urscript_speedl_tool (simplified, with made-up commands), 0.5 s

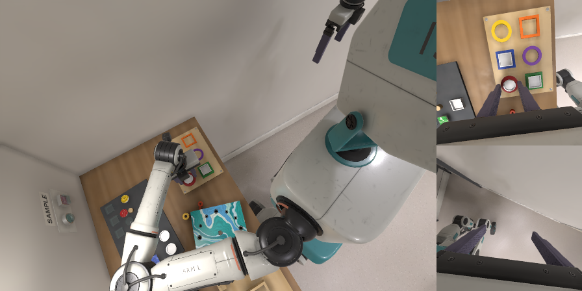R 360 612 634, 0 100 0, 70 0 71, 128. L -168 793 209, 0 100 0, 87 0 50, 46. Base. Camera 835, -6 92 39, 100 6 0

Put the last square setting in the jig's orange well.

right: speedl(in_tool([0.000, 0.000, 0.000, 0.00, 0.00, 0.00]), a=5)
right: rq_move(0)
left: speedl(in_tool([-0.032, -0.141, -0.074, 0.00, 0.00, -0.05]), a=5)
left: rq_move(163)
set_base([0.000, 0.000, 0.000])
